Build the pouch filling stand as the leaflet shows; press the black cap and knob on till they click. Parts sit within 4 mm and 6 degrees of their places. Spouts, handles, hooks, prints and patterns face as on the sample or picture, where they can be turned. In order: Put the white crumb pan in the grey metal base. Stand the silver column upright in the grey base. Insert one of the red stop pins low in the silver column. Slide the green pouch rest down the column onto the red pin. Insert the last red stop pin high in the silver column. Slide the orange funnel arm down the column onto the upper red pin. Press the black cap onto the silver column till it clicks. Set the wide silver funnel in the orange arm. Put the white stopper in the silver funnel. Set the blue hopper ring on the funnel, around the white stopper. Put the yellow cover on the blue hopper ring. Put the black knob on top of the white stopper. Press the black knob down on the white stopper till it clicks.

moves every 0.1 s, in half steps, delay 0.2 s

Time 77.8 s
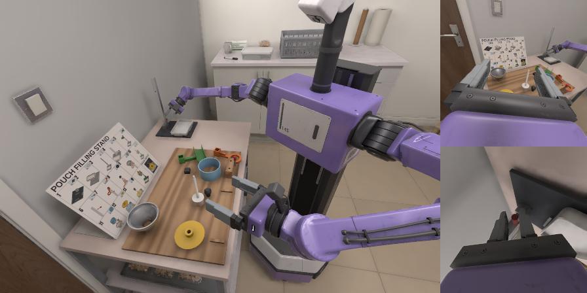C537 R406664536433557452569571487029e523625536 L494602336420507560560514578094e619574305

R561450515514494501500
R558462501520490498500
R545480490522490498500
R529492487516492499500
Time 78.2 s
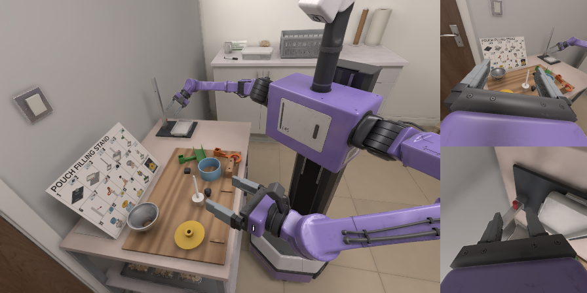C537 R416655539434560455569572495049e533621540 L495602336420507560560514578094e619574305

R513498491510494501500
R504500496
hold
hold
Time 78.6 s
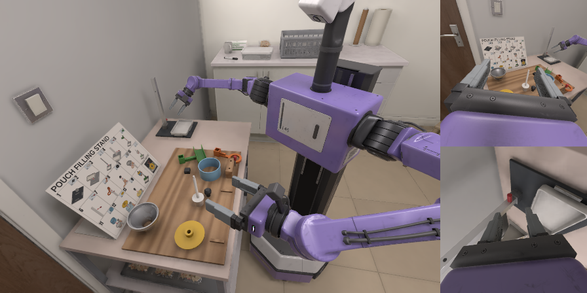C537 R420654537436564457569572503049e537620541 L495602336420507560560514578094e619574305

hold
R502498500
R500492500 L500494500
R500482500e500482500 L500482500e500484500
R500470500e500468500 L500468500e500468500
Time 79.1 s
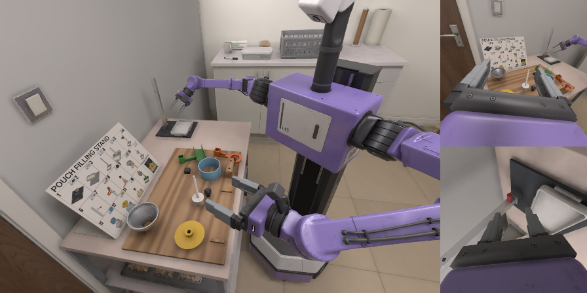C537 R420653537436564457569572503049e537620541 L495602336420507560560514578094e619574305

R502456500e500454500 L500456500e500454500
R502446500e500448500 L502446500e500448502
R500438500e500444502 L500438500e502444502
R500442500e500446500 L500442500e502446502
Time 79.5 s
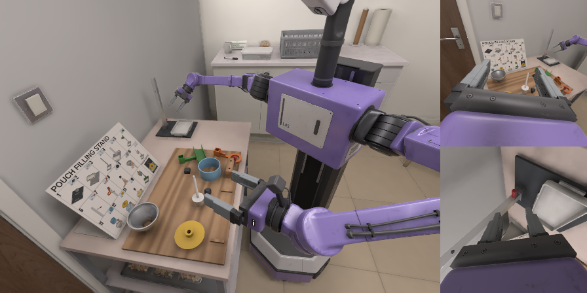C537 R420646537436564457569572503049e537612541 L494594336420507560560514579094e619567305

R500448500e500450500 L500448500e500450500
R500450498e500452500 L500452500e500450500
R500450498e500452500 L500450500e500450500
R500448500e500450500 L500448500e500450500
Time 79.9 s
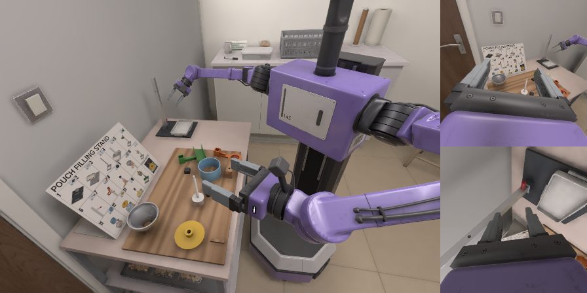C537 R420636537436564457569572503049e537603541 L494584336420507560560514578094e619557305

R500452500e500450500 L502452500e500452500
R500452500e500452500 L502452500e500452500
R500452500e500452500 L500452500e500452500
R500450500e500452500 L500450500e500452500
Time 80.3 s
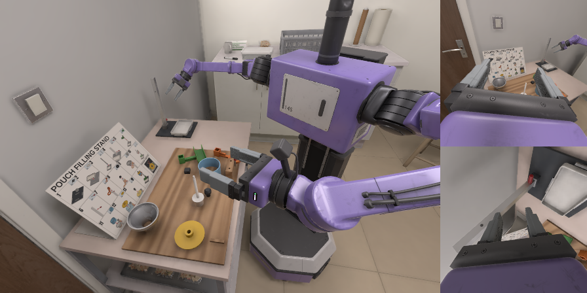C537 R420627537436564457569572503049e537594541 L495575336420507560560514578094e619548305

R500454500e500452500 L500454500e500452500
R500454500e500452500 L500454500e500454500
R500454500e500454500 L500454500e500454500
R500454500e500454500 L500454500e500454500
